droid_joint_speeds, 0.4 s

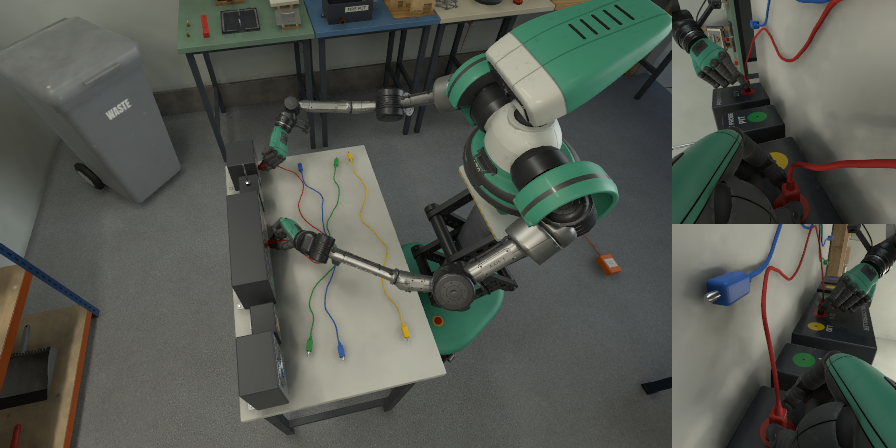R joints 52 34 -17 46 94 -68 -143, 682 -341 867, 80 11 -59, -15 99 -1, 0, tips 17 39 123, 15 62 125, 7 45 63, -10 43 56, -22 42 51. L joints 57 15 -51 64 72 -36 -98, 685 -23 867, 79 -13 -59, 17 99 1, 0, tips 18 -37 123, 16 -60 125, 7 -45 63, -11 -43 56, -22 -42 51. Torso joints 249. Base. Camera 620 569 1801, -12 -55 -83, -98 21 0

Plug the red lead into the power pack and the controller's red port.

[-0.24, 0.11, 0.05, 0.37, 0.03, 0.04, 0.15, 1.00, 0.000, -0.005, 0.005, -0.003, 0.003, 0.005, 0.000, 0.000, 0.000, 0.000, 0.000, 0.000, 0.000, 0.000, 0.000, -0.08, 0.10, -0.04, 0.26, -0.17, 0.01, 0.24, 1.00, 0.001, 0.001, 0.003, -0.002, -0.002, 0.003, 0.000, 0.000, 0.000, 0.000, 0.000, 0.000, 0.000, 0.000, 0.000, 0.000, 0.001, 0.000, 0.002]
